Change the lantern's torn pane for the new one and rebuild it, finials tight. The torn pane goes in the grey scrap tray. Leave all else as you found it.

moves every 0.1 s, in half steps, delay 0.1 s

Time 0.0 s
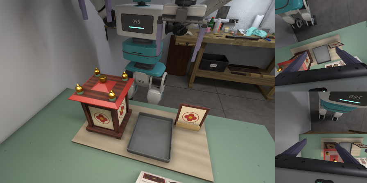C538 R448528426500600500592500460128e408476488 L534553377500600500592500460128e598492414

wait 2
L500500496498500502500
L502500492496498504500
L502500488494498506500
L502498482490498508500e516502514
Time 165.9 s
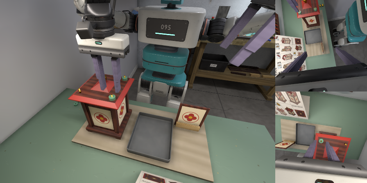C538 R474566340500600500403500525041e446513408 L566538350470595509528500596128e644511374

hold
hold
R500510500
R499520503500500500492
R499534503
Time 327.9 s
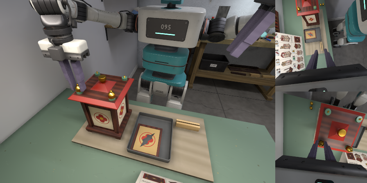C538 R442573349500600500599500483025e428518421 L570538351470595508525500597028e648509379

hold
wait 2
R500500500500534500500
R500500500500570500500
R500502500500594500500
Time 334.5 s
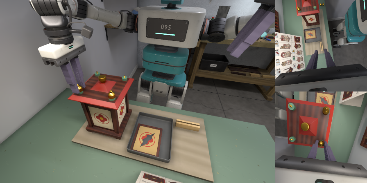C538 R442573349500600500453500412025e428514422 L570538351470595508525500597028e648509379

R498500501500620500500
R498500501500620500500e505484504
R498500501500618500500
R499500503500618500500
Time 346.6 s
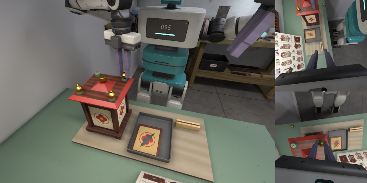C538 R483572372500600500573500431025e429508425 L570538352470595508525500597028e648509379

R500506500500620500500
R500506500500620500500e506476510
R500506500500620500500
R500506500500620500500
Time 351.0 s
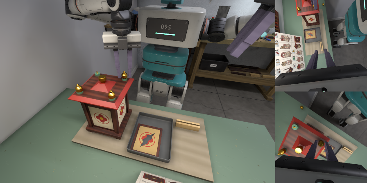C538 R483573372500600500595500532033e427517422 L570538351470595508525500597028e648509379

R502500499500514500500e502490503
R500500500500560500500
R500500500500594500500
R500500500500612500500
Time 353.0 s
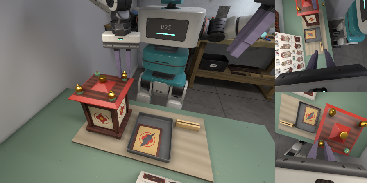C538 R483573372500600500404500530025e436493430 L570538351470595508525500597028e648509379

R498500501500620500500e526466512
R498500501500618500500
R497500499500618500500
R497500499501612502510
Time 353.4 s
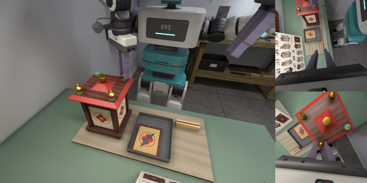C538 R483573372501600500464500593025e441487432 L570538351470595508525500597028e648509379

R497500499501580502508
R497500499498544501500e500500500
R497500499498518501500
hold
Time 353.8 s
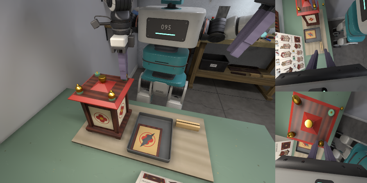C538 R483573372500600500513500599025e443485433 L570538351470595508525500597028e648509379

hold
hold
hold
hold
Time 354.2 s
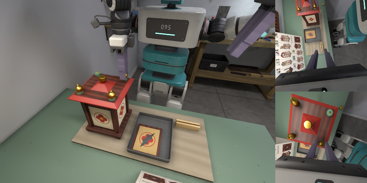C538 R482573372500600500515500599033e443485433 L570538351470595508525500597028e648509379

R501500502500468500500
R503500501502432499500
R500500500503404501500
R499500498500388500500
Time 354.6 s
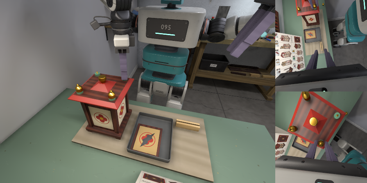C538 R482573372500600500471500596033e439489431 L570538351470595508525500597028e648509379

R500500500500384500500
R500500500500382500500
R502500499500382500500e483526491
R500500500500382500500
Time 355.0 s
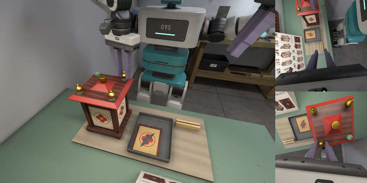C538 R483573372500600500407500538033e435496429 L570538351470595508525500597028e648509379

R500500500500382500500
R500502500500382500500
R500502500500382500500e489524493
R500500500502380499500
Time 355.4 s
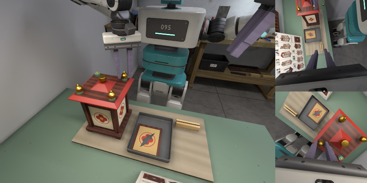C538 R482573372500600500412500452033e431502427 L570538351470595508525500597028e648510379

R500500500500380500500
R500500500500382500500e493520492
R500500500501382502500
R503500501500382500500
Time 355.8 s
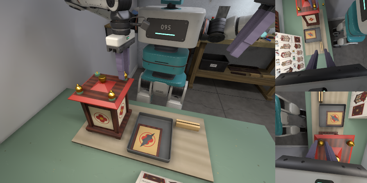C538 R482573372500600500483500401033e429507425 L570538351470595508525500597028e648509379

R500502500500382500500
R498500501500382500500e496520493
R500500500501382502500
R502500499501380502500
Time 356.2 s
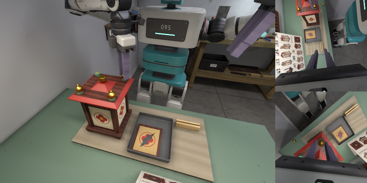C538 R482573372500600500566500425033e428512424 L570538351470595508525500597028e648510379

R500502500501380502500e498518492
R500500500502382499500
R500500500500382500500
R500500500500388500486e500512496
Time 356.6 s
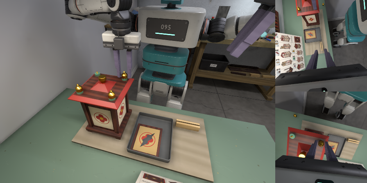C538 R483573372500600500600500505033e427517422 L570538351470595508525500597028e648509379

R500500500501420502500
R500500500500462500500
R500500500500514500500
R500500500500560500500
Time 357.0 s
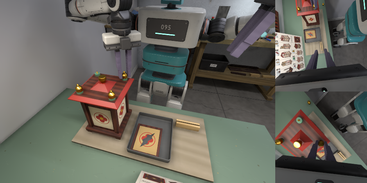C538 R483573372500600500594500535025e427517422 L570538351470595508525500597028e648510379

R500500500500594500500
R500500500500612500500
R500500500500618500500e502478508
R500500500500618500500
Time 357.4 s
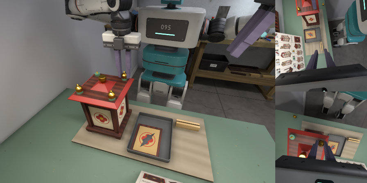C538 R483573372500600500591500459025e428514423 L570538351470595508525500597028e648509379

R500500500500618500500
R500500500500618500500e503476510
R500500500500620500500
R500500500500620500500
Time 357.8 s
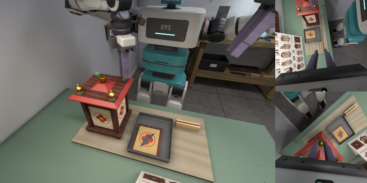C538 R483573372500600500525500403025e429509425 L570538351470595508525500597028e648509379

R500500500500618500500
R500500500498618501500e508474509
R500500500498618501500
R500500500500620500500
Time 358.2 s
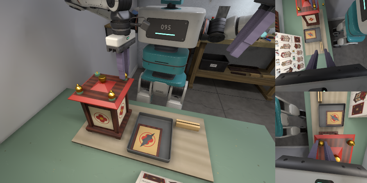C538 R483573372500600500440500420025e430505426 L570538351470595508525500597028e648510379

R500500500500620500500e512472509
R499500498500618500500
R499500498500618500500
R499500498500618500500
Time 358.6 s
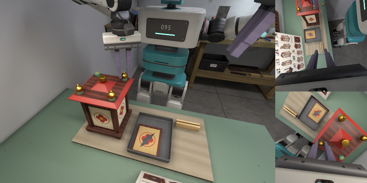C538 R483573372500600500400500497025e433499428 L570538352470595508525500597028e648510379

R499500498500618500500e518466510
R499500498498618501500
R499500498498620501500
R497500499500620500500
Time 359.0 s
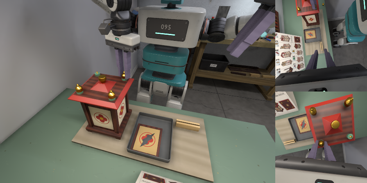C538 R483573372500600500435500576025e436493430 L570538352470595508525500597028e648509379

R497500499500618500500
R497500499500612500510e530466510
R497500499501580502508
R497500499501538502500
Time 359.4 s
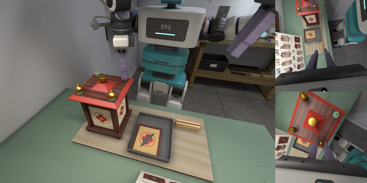C538 R483573372500600500507500600025e442486432 L570538352470595508525500597028e648509379

R497500499500486500500
R500500500500440500500
R501500502501406502500
R501500502501388502500
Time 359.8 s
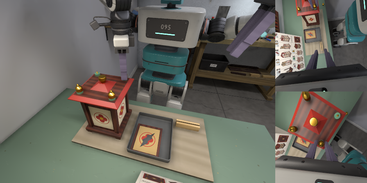C538 R482573372500600500471500596033e439489431 L570538351470595508525500597028e648509379

R500500500500382500500
R500502500500382500500e479530492
R500502500500382500500
R500500500500382500500
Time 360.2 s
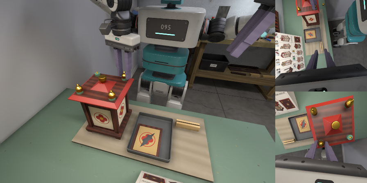C538 R483573372500600500407500538033e434496429 L570538351470595508525500597028e648509379

R500500500500382500500e486526492
R500500500500382500500
R500500500500382500500
R500500500503380501500e489526490
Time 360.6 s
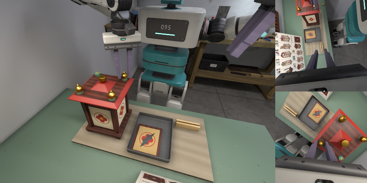C538 R482573372500600499412500452033e431503427 L570538351470595508525500597028e648509379

R500502500501380502500
R502500499500382500500
R500500500502382499500e493522492
R500500500500382500500
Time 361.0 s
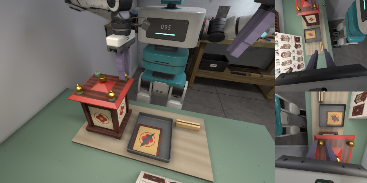C538 R483573372500600500483500401033e429508425 L570538351470595508525500597028e648509379

R500502500500382500500
R500500500500382500500e496518493
R500500500501382502500
R501500502501380502500
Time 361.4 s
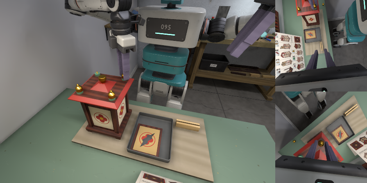C538 R482573372500600500566500425033e428512424 L570538351470595508525500597028e648509379

R500500500500380500500
R500500500500382500500e499518494
R500502500500382500500
R500500500501388502486
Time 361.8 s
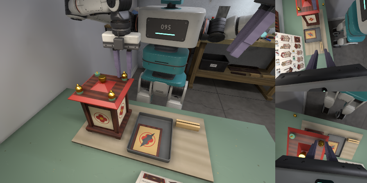C538 R483573372500600500600500505033e427517422 L570538351470595508525500597028e648510379

R500500500501420502500e501504497
R500500500500456500500
R500500500500482500500
hold
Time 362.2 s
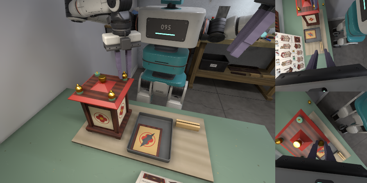C538 R483573372500600500590500544025e427518422 L570538351470595508525500597028e648509379

hold
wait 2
R500500500500534500500
R500500500500570500500
R500500500500594500500
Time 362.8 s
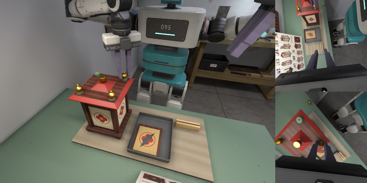C538 R483573372500600500596500528025e427517422 L570538351470595508525500597028e648509379

R500500500500610500500
R500500500500618500500e502478508
R500500500500618500500
R500500500500618500500
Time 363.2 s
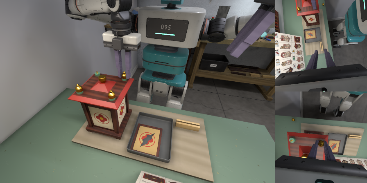C538 R483573372500600500586500449025e428513423 L570538351470595508525500597028e648509379

R500500500500618500500e504478507
R500500500500618500500
R500500500500620500500
R500500500500620500500e509476506
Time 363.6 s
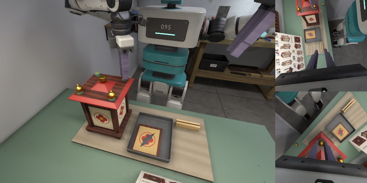C538 R483573372500600500514500401025e429509425 L570538351470595508525500597028e648509379

R500500500500618500500
R500500500500618500500
R500500500500620500500e510474508
R500500500500620500500
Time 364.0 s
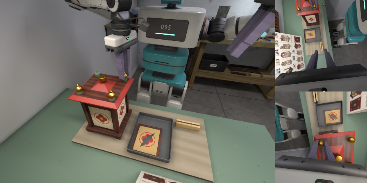C538 R483573372500600500431500427025e431504426 L570538351470595508525500597028e648509379

R499500498500618500500
R499500498500618500500e515470510
R499500498500618500500
R499500498500618500500
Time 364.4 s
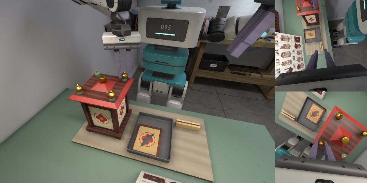C538 R483573372501600500400501508025e433498429 L570538352470595508525500597028e648509379

R499500498498618501500
R499500498500620500500
R497500499500620500500e525466511
R497500499501618502500
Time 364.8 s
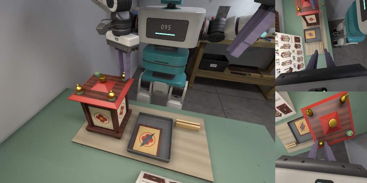C538 R483573372501600500444500583025e437492431 L570538351470595508525500597028e648509379

R497500499501612502510
R497500499501580502508
R497500499499538503500
R497500499501486502500
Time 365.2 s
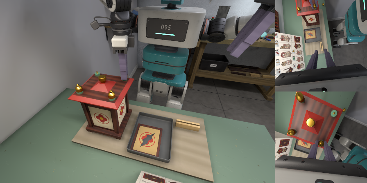C538 R483573372501600500510500600025e441487432 L570538351470595508525500597028e648509379

R500500500500438500500
R501500502500406500500
R501500502500390500500
R500500500501382502500e482526490
